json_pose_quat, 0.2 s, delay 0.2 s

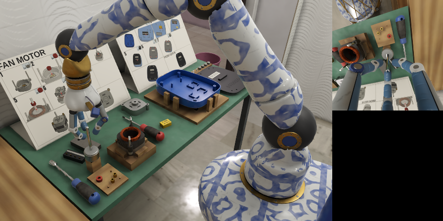R 551 108 155, 0 0 -100, 87 50 0, 24, tips 0 -20 146, 18 10 147, -17 10 146. Base. Camera 81 585 682, 35 -73 -58, -90 -44 1
{"arm": {"position": [0.551, 0.108, 0.155], "rotation": [0.000, -0.500, -0.866, -0.002], "gripper": 0.024, "thumb": [0.000, -0.020, 0.146], "index": [0.018, 0.010, 0.147], "middle": [-0.017, 0.010, 0.146]}, "base": [0.000, 0.000, 0.000]}

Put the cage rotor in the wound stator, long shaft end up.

{"arm": {"position": [0.551, 0.108, 0.115], "rotation": [-0.001, -0.500, -0.866, -0.002], "gripper": 0.021, "thumb": [0.000, -0.018, 0.146], "index": [0.015, 0.009, 0.147], "middle": [-0.015, 0.009, 0.146]}}
